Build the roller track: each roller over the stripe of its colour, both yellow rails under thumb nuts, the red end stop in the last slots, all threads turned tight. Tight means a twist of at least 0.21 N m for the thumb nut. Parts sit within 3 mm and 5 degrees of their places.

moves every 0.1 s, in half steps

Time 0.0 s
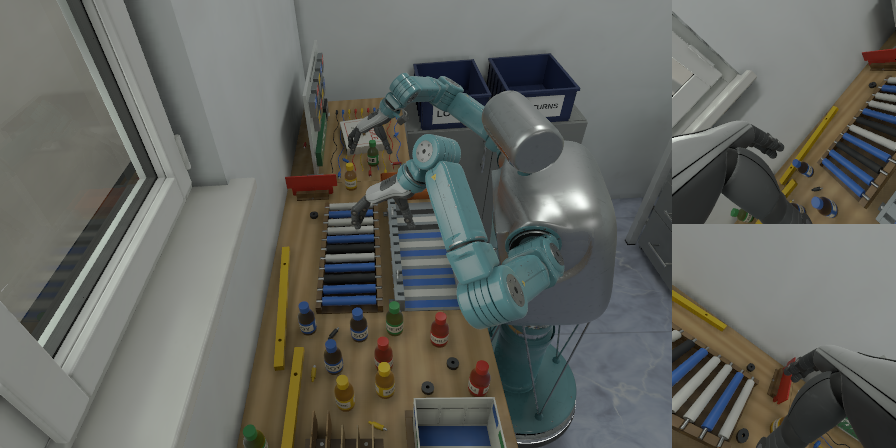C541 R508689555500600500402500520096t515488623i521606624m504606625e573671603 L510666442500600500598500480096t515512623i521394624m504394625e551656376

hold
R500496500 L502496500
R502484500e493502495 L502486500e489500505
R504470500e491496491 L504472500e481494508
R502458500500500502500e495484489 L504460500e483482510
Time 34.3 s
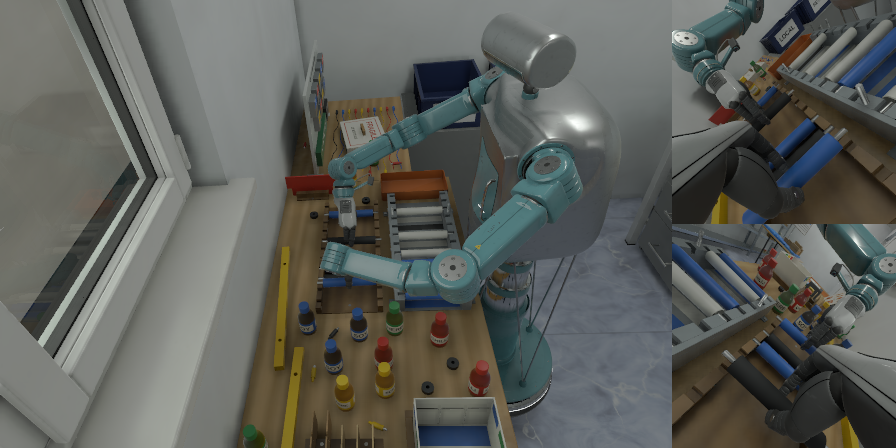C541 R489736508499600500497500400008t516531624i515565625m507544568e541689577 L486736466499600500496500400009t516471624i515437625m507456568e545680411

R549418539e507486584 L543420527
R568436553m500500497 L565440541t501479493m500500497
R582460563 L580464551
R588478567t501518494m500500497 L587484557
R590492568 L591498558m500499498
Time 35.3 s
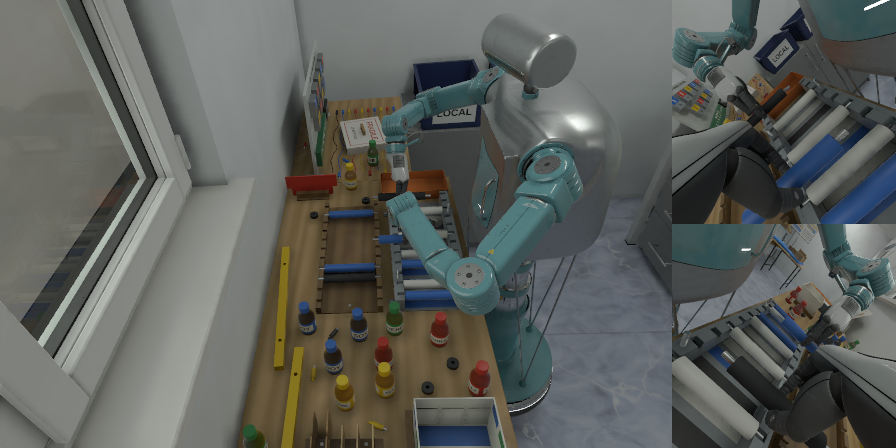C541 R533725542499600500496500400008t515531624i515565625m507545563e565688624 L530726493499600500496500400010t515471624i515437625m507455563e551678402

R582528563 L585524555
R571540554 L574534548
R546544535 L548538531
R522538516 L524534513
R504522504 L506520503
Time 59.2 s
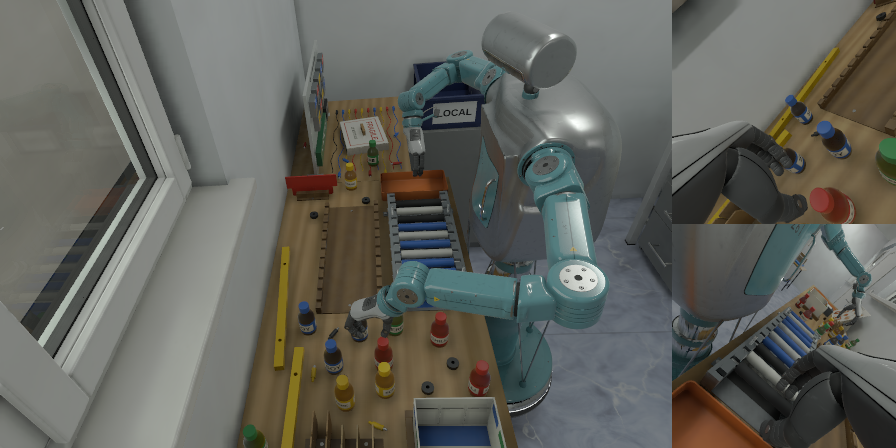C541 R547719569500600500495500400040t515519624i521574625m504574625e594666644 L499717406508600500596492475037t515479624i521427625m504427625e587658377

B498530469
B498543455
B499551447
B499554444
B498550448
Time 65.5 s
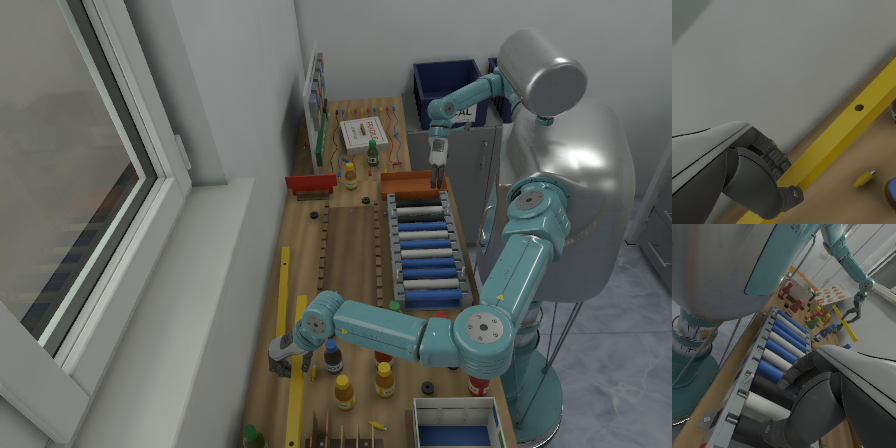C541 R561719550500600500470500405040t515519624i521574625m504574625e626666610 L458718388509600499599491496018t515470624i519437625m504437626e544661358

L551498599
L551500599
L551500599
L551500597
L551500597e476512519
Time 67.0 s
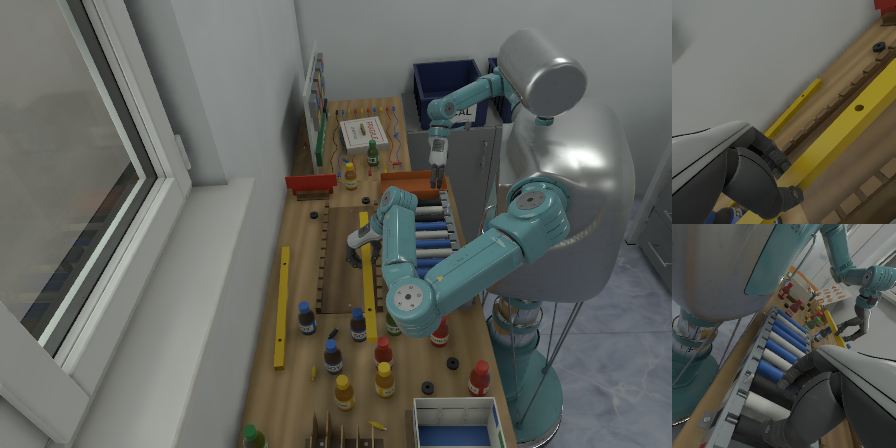C541 R561719550500600500470500405040t515519624i521574625m504574625e626666610 L500718466509600499600491496018t515470624i519437625m504437626e520677390

L551498599e466516607
L551498597e468496608
L551500597e470470608
L551504597e474458610
L551508597e484452610
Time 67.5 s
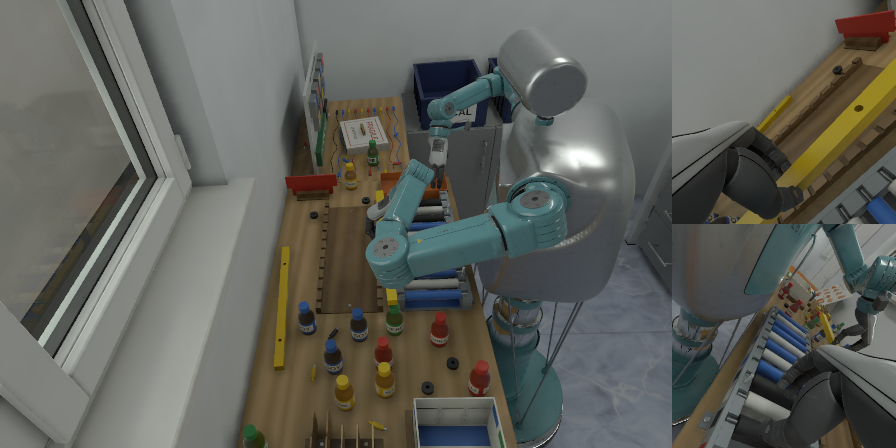C541 R561719550500600500470500405040t515519624i521574625m504574625e626666610 L514719492509600499600491496018t515470624i519437625m503437626e512674419

L549520591e496460607
L541528580e509484594
L528534553e513508559
L515530526
L505518507
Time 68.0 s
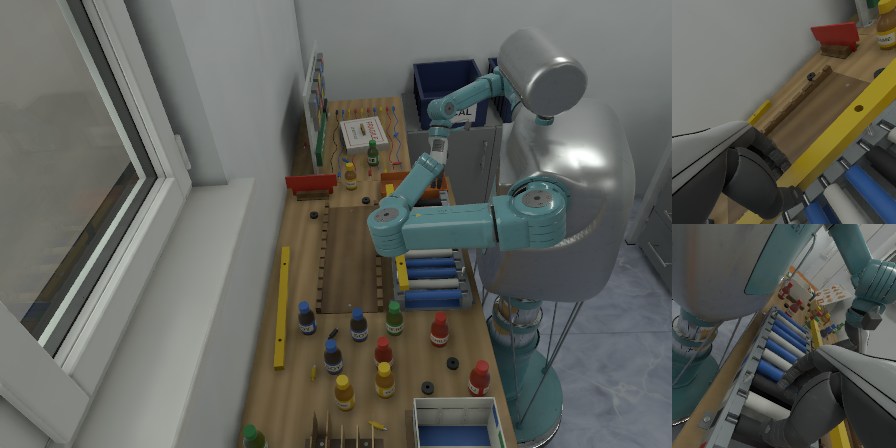C541 R561719550500600500470500405040t515519624i521574625m504574625e626666610 L522726507509600499600491496018t515470624i519437625m503437626e514671439

hold
hold
hold
L498496502496504504500
L496494504495508507500
L498494504497506506500t501471488i501522491
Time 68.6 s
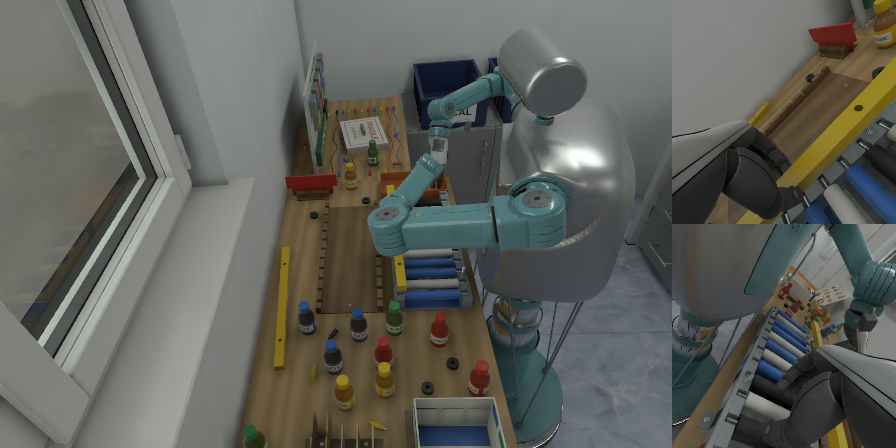C541 R561719550500600500470500405040t515519624i521574625m504574625e626666610 L521726507507600497600493494018t515470624i519437625m503437626e514670440

L500498502498504502500
L500498500
Lt502470488i498520492
L500498498500498500500
L500502498500496502500
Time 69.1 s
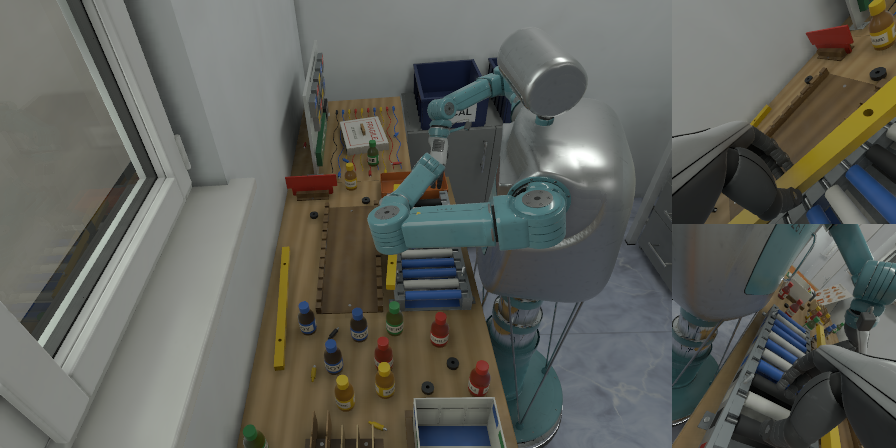C541 R561719550500600500470500405040t515519624i521574625m504574625e626666610 L521726507506600496599494492018t513471624i522438625m504437626e514670441

L500506498500494502500
L500508500
L500508500
L500510500
L500510498
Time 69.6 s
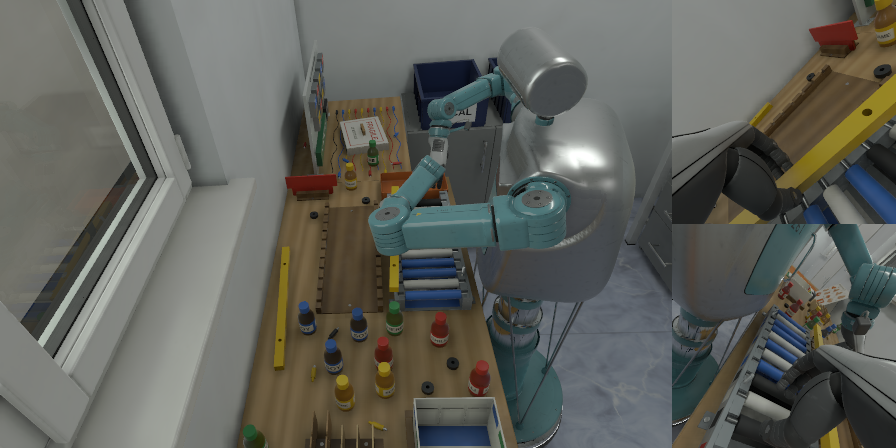C541 R561719550500600500470500405040t515519624i521574625m504574625e626666610 L521728507505600496600495495018t513471624i521438625m504437626e514672441

L500510500
L500514500t504469488
L500518500
L500498500
hold
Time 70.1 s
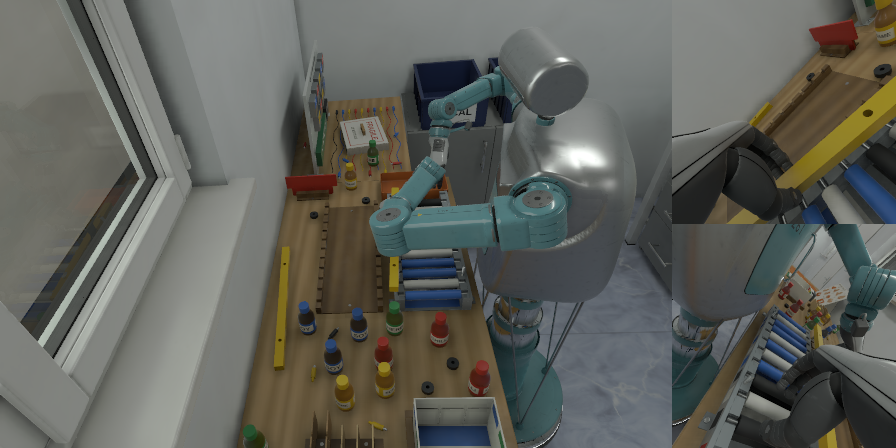C541 R561719550500600500470500405040t515519624i521574625m504574625e626666610 L521728507505600496600495495018t513471624i521438625m503437626e515672441

hold
hold
hold
hold
L500496500
L500492500
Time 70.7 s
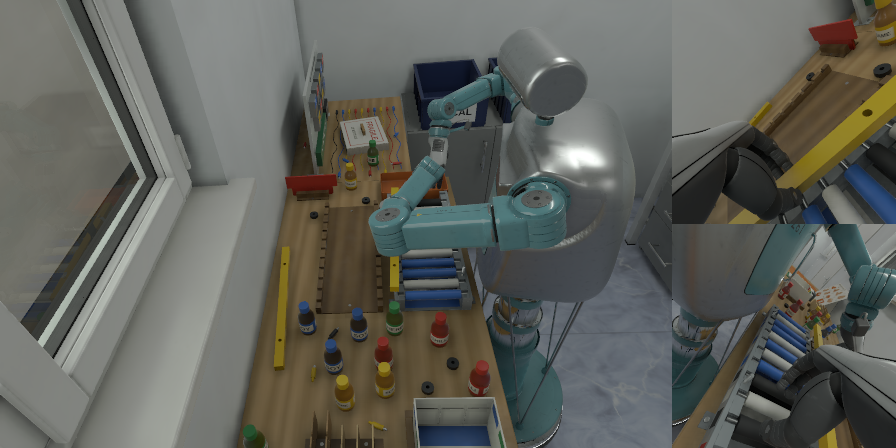C541 R561719550500600500470500405040t515519624i521574625m504574625e626666610 L521728507505600496600495495018t514471624i521438625m503437626e515672441

L500488500500498500500
L500486500
hold
hold
hold
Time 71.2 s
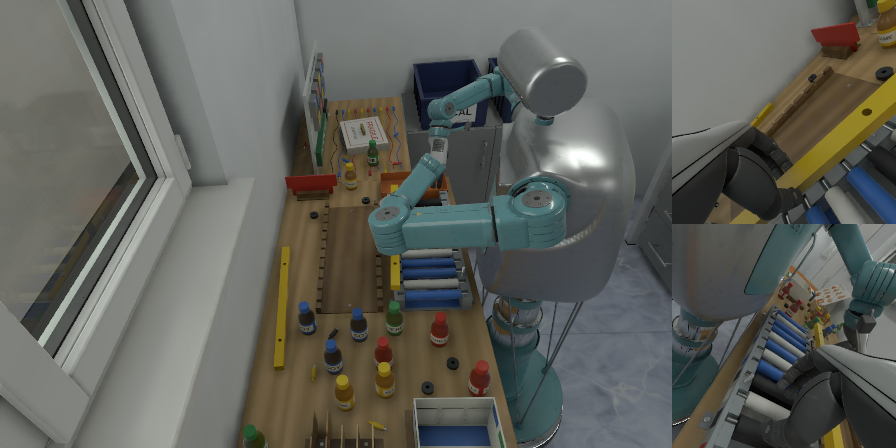C541 R561719550500600500470500405040t515519624i521574625m504574625e626666610 L521726507505600496600495496018t514471624i521438625m503437626e514671441

L500496500498496500500e501492506
L500494500498490500500e499486512
L500494502
hold
hold
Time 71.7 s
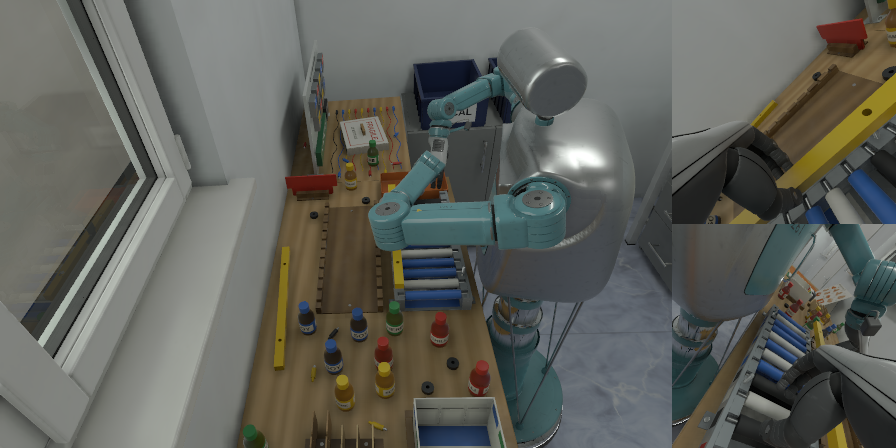C541 R561719550500600500470500405040t515519624i521574625m504574625e626666610 L521726507505600496600495500018t514471624i521438625m503437626e514670443

hold
L500502500500500498500
L498506500
L498508500498498498500
L500508500
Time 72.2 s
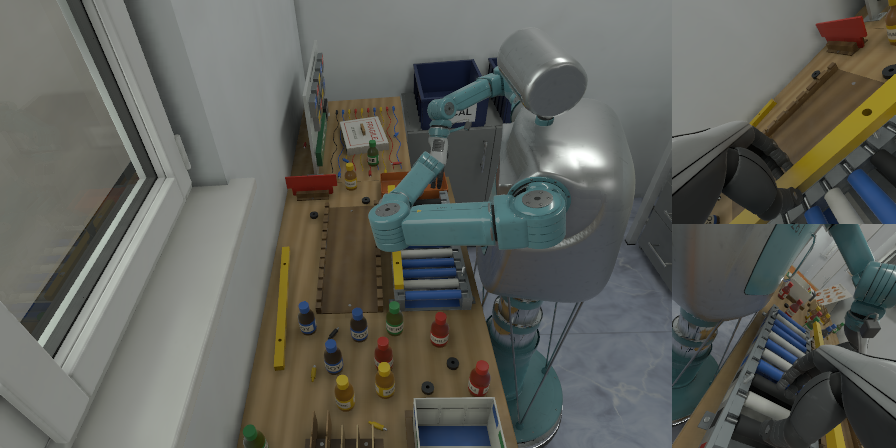C541 R561719550500600500470500405040t515519624i521574625m504574625e626666610 L521727507506600495600494501018t514471624i521438625m503437626e515670443

L500510500500500500500
L500510500
L500510498
L500510500
L500512500
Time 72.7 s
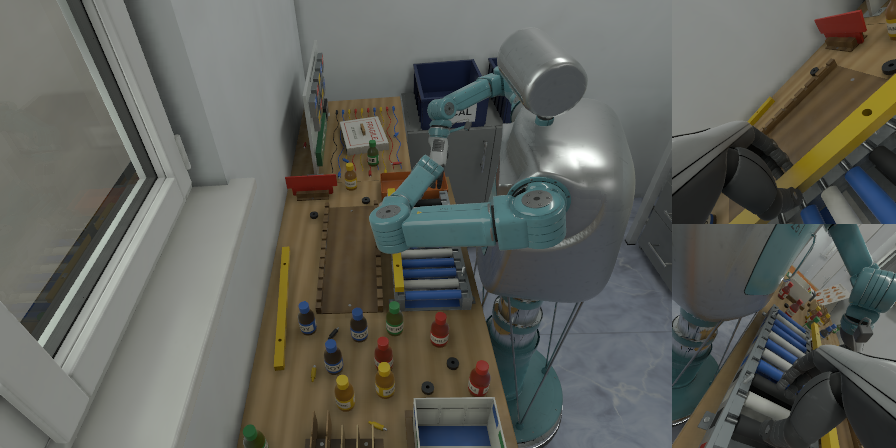C541 R561719550500600500470500405040t515519624i521574625m504574625e626666610 L521729507506600495600494501018t514471624i521438625m503437626e515672443

L500510500
L500510500
L500510500
L500510500
L500510500
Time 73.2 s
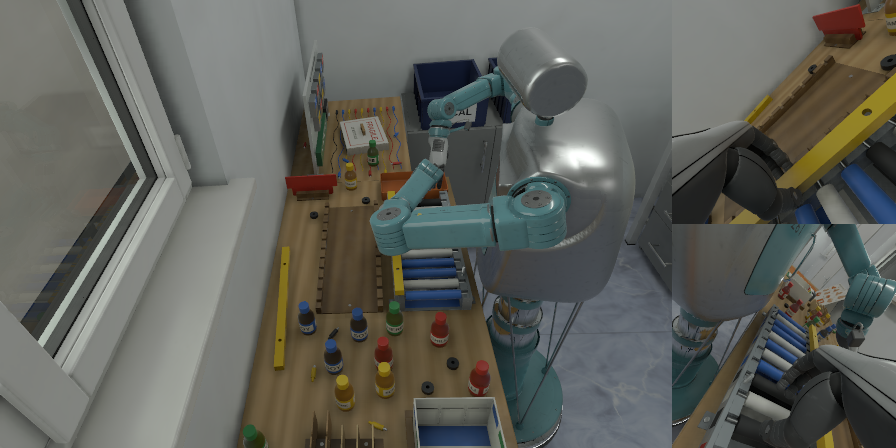C541 R561719550500600500470500405040t515519624i521574625m504574625e626666610 L521733507506600495600494501018t514471624i521438625m503437626e515673443

L500512500
L500512500
L500510500
L500510500
L500508500
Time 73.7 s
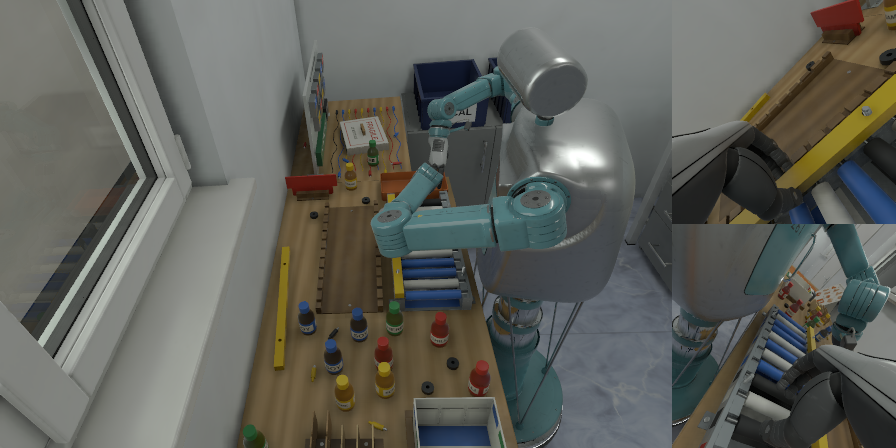C541 R561719550500600500470500405040t515519624i521574625m504574625e626666610 L521736507506600495600494501018t514471624i521438625m503437626e516675443

hold
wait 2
Lt502484495i500510496m501506497
L502498500t500501500i500501500m500501500
Li500499500m500499500
Lt500501500i500498500m500498500
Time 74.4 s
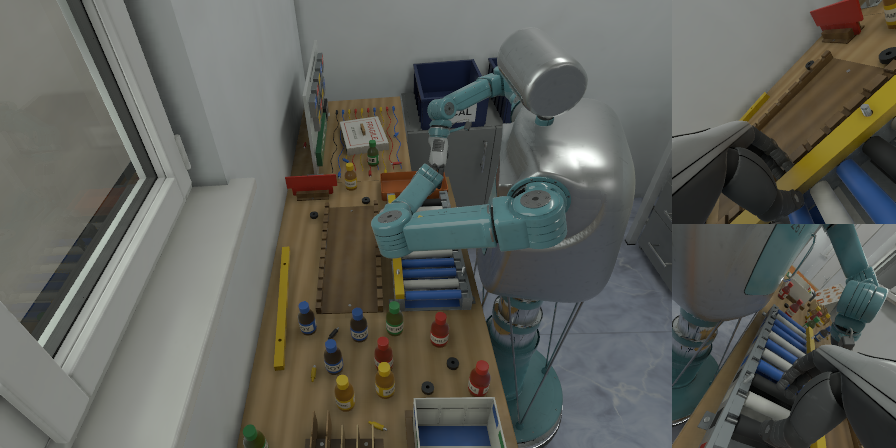C541 R561719550500600500470500405040t515519624i521574625m504574625e626666610 L521736507506600495600494501022t514473624i521437625m504436626e516676443

L500498500t500501500i500498500m500498500
L498496500t500502500i500497500m500497500
L498486500t501505500i500494500m500494500e496486500
L496472498t501503500
L485454492m500497499
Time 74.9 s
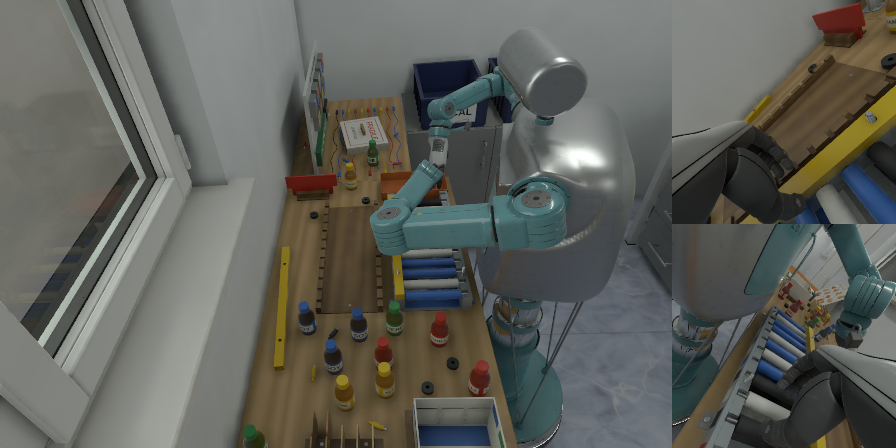C541 R561719550500600500470500405040t515519624i521574625m504574625e626666610 L521733507506600495600494501032t514477624i521431625m504430626e515673443

L470448481500500502500
L444464466500498504500t501499500
L420486455500498504500
L410496448503498506500e484476429
L407498446
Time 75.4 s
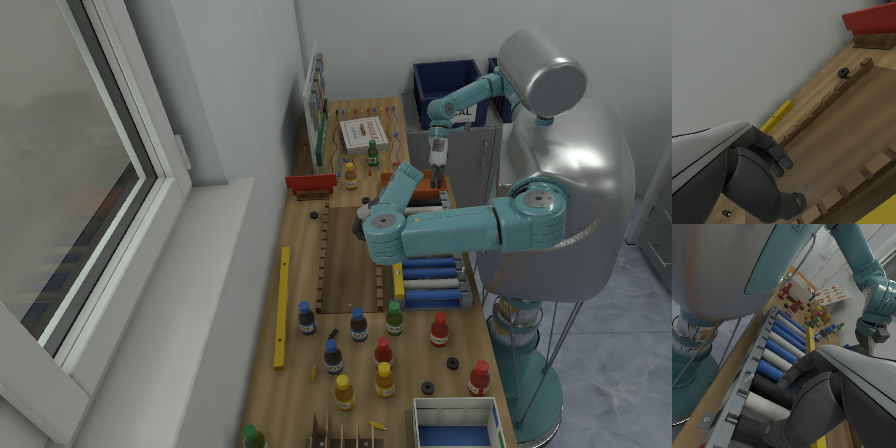C541 R561719550500600500470500405040t515519624i521574625m504574625e626666610 L502725497502600497600498502032t515477624i521430625m504429625e511667430

L407500446501500506500
L407500446501500506500
L407500446501498506500
L407500446503498506500
L407500446503498508500e503488455
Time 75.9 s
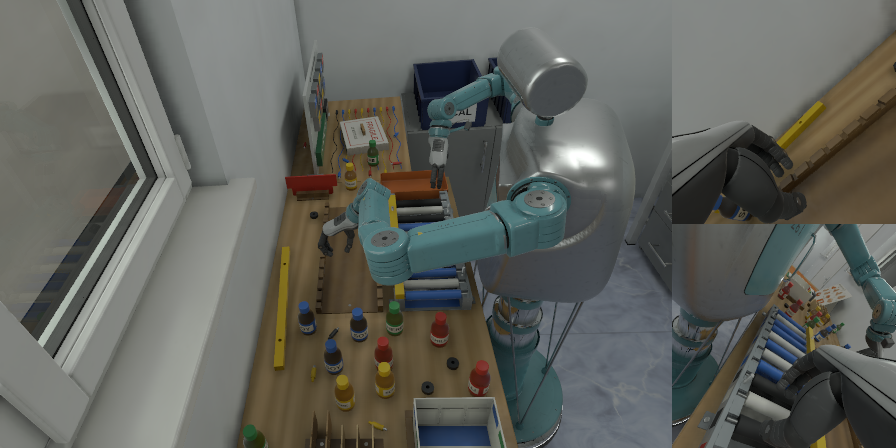C541 R561719550500600500470500405040t515519624i521574625m504574625e626666610 L477726482498600498600502503032t515477624i521430625m504429625e510664413

L407500446501498508500
L407502446501500506500
L407504446501500506500
L409508446503498506500
L412518450503498506500
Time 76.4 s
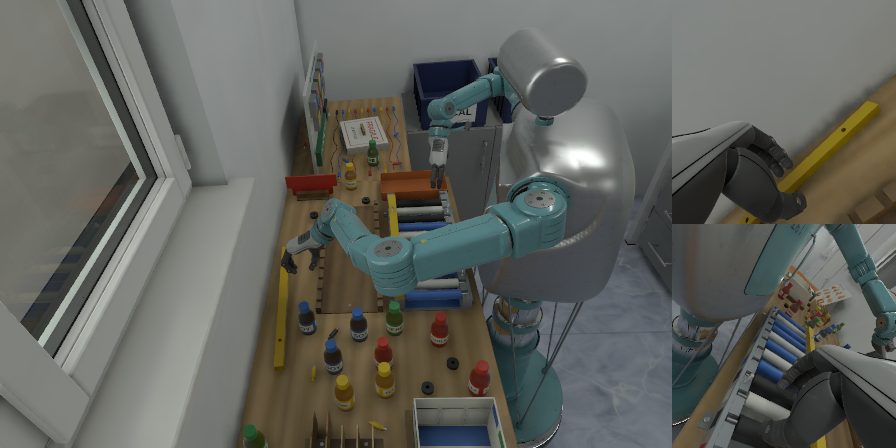C541 R561719550500600500470500405040t515519624i521574625m504574625e626666610 L454726469493600498600507504032t515477624i521430625m504429625e512663405

L418534455501498506500e502512504
L431548461501500506500
L459548476
L483540490
L496522498
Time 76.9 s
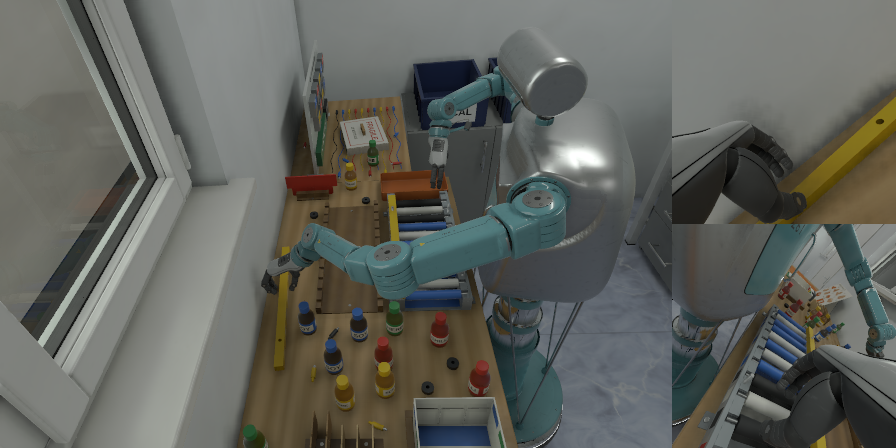C541 R561719550500600500469500405040t515519624i521574625m504574625e626666610 L439737461490600499599510504032t515477624i521430625m504429625e512668408

hold
hold
hold
L490502501500498500500
L482506502
L488512501
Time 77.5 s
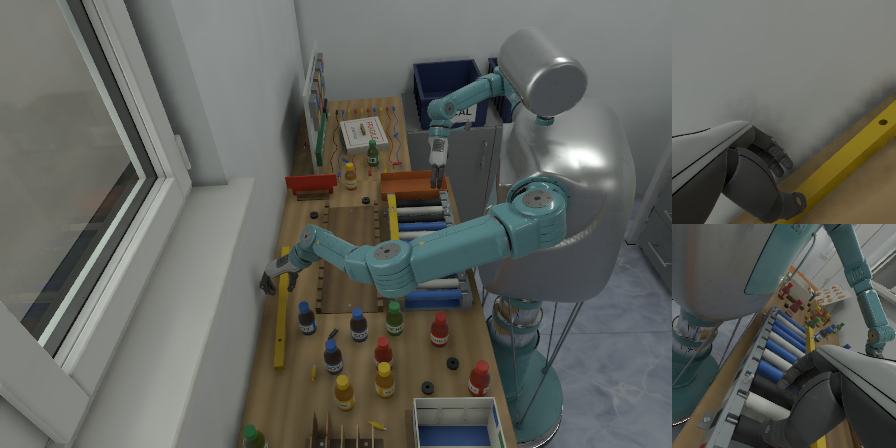C541 R561719550500600500470500405040t515519624i521574625m504574625e626666610 L437738461490599499599510505032t515477624i521430625m504429625e512669410

L496520500502500502500
L500526500
L500530500
L500532500
L500532500
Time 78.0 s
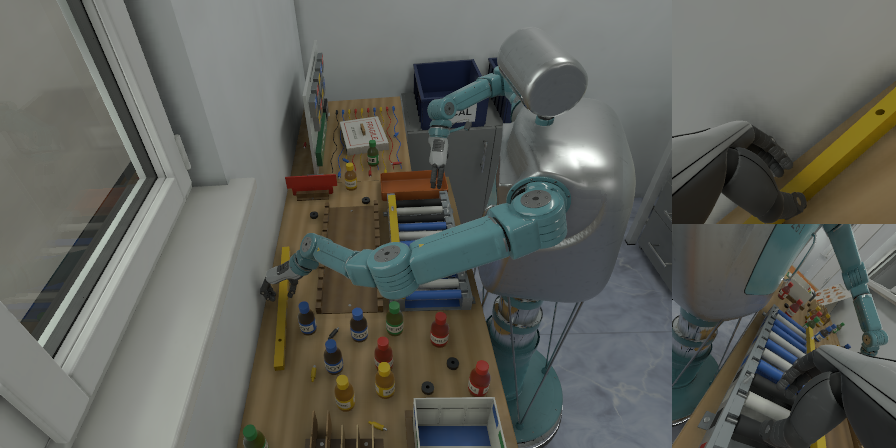C541 R561719550500600500470500405040t515519624i521574625m504574625e626666610 L436744461489599500599511505032t515477624i521430625m504429625e513673412

L500524500
L500516502
hold
L500502500
hold
hold
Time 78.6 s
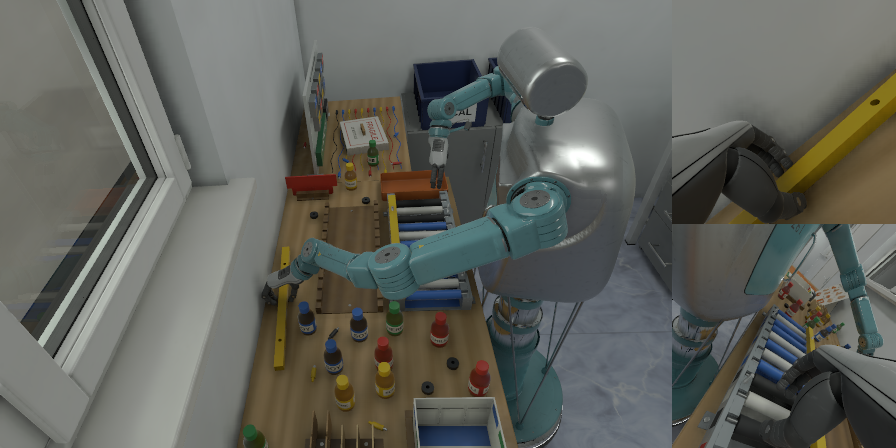C541 R561719550500600500470500405040t515519624i521574625m504574625e626666610 L436749461489599500599511505032t515477624i521430625m504429625e513676413

Lt500497500i500503500m500502500
Lt500495500i500505500m500504500
Li500505500m500504500
Lt500496500i500505500m500504500
Lt500496500i500505500m500504500
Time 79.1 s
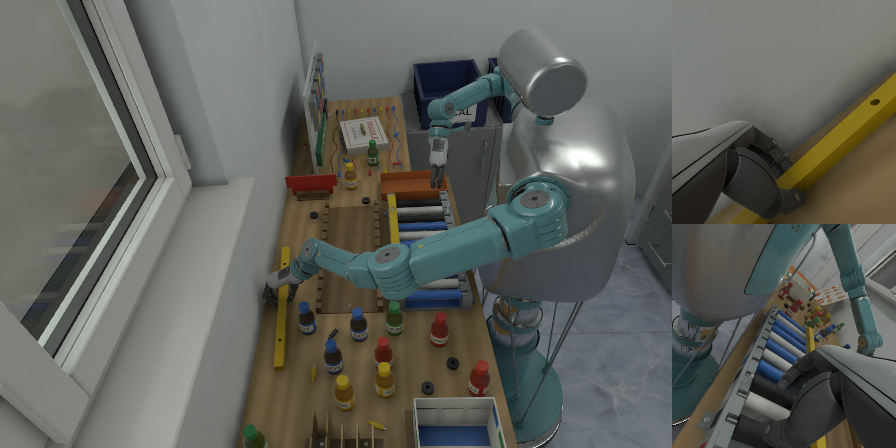C541 R561719550500600500470500405040t515519624i521574625m504574625e626666610 L436749461489599500599511505022t515472625i521435626m504434625e513676413

Lt500501500i500501500m500504500
Lt500499499i500502499m501500500
Lt501487496i499509497m501503499
Lt502474491i499516494m500506497
Lt503468487i499521492m500510496
L500496500
L500482500e496484496
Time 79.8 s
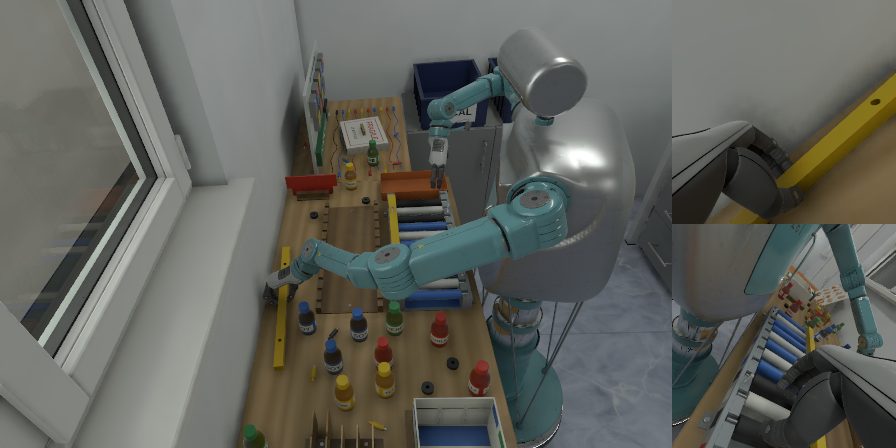C541 R561719550500600500470500405040t515519624i521574625m504574625e626666610 L436749461489599500599511505018t515470624i522437625m504436625e513676413

L502462502
L508434503t504470488
L517410504500504500500
L529398509500508500500
L548402515500512500500e501446454
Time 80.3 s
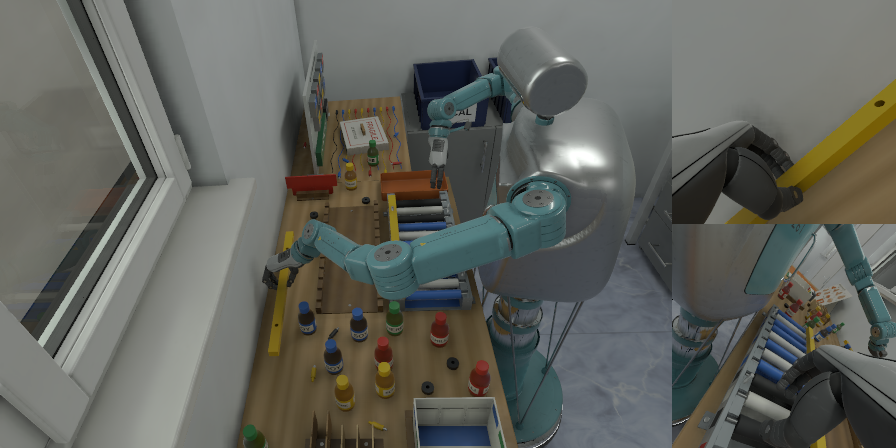C541 R561719550500600500470500405040t515519624i521574625m504574625e626666610 L440731462489599500599511503018t515470624i522437625m504436625e512666405

L567418521500512500500e503452457
L581434525500512498500e506464463
L594452530500512498500e507476471
L600462531500512498500e506482479
L604474532500512498500e504488485
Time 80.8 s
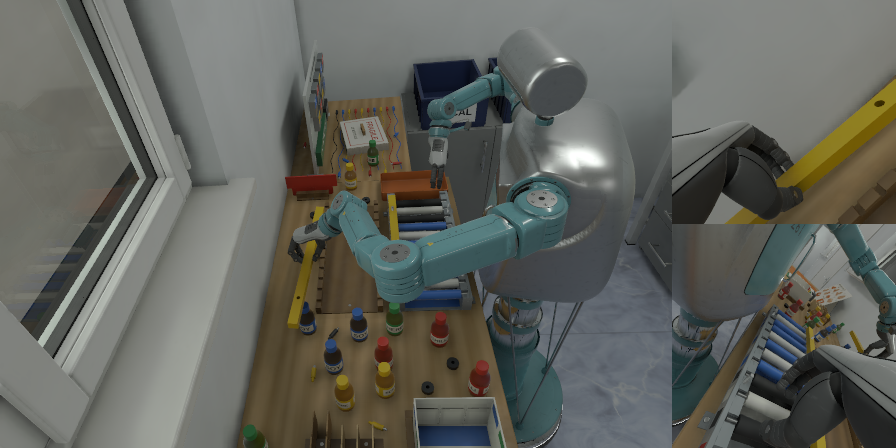C541 R561719550500600500470500405040t515519624i521574625m504574625e626666610 L462715469489599502599511491018t515470624i522437625m504436625e514657396

L604480532500512500500e502490496
L602482533500512500500e498492504
L596484531500512498500e495494511
L575486524500510498500t505470488m500510496
L548490517500506498500
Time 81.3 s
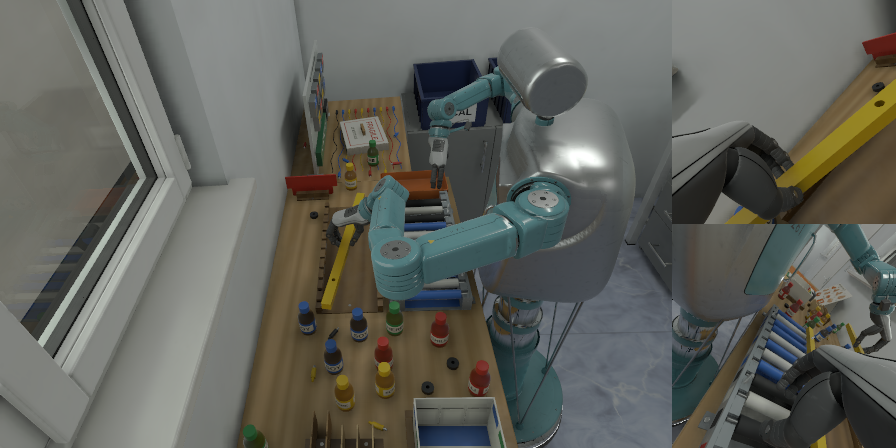C541 R561719550500600500470500405040t515519624i521574625m504574625e626666610 L487710476489599503598511481018t515470624i522437625m504436625e513656397

L523494509
hold
hold
L500500500
hold
B496495503
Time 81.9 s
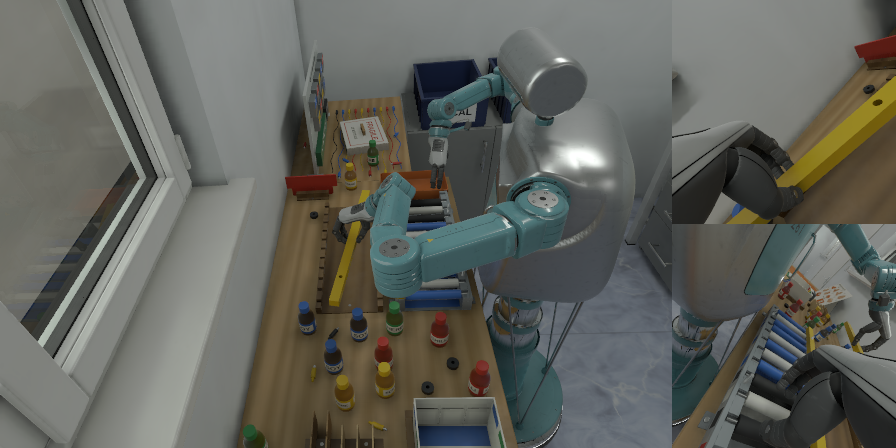C541 R561719550500600500470500405040t515519624i521574625m504574625e626666610 L490709478490599503597511480018t515470624i522437625m504436625e513655398

B489487508
B482478514
B475470520
B469463524
B465457528
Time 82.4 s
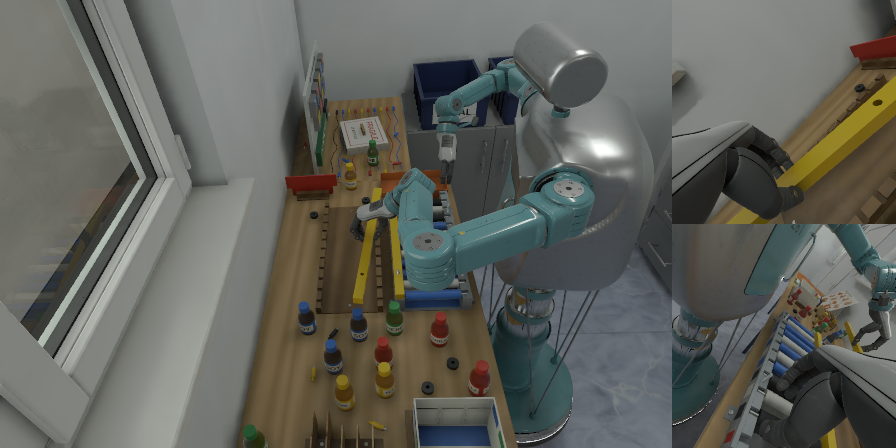C541 R569719555500600500474500403040t515519624i521574625m504574625e632666621 L502710479490599503598511485018t515470624i522437625m504436625e532655402

B462453530
B461451531
B461450532
B461452531
B464456529
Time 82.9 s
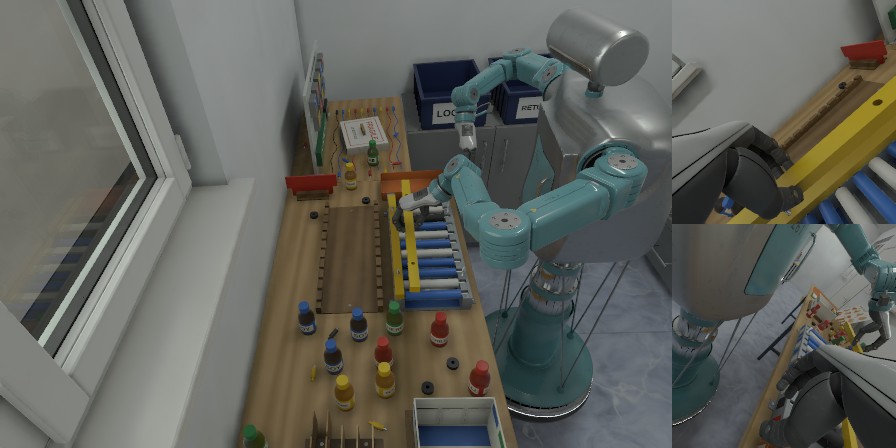C541 R588719569500600500486500401040t515519624i521574625m504574625e643666642 L530710486489599501599511497018t515470624i522437625m504436625e570655413

B468460526
B473466522
B479474517
B485483511
B493492506
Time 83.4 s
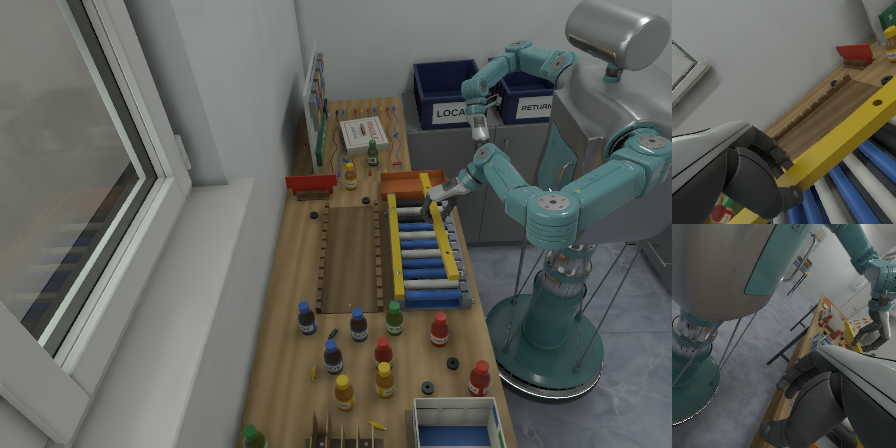C541 R601719582500600500495500400040t515519624i521574625m504574625e648666657 L551709493489599500599511506018t515470624i522437625m504436625e593655422

hold
Lt506470488
hold
hold
hold
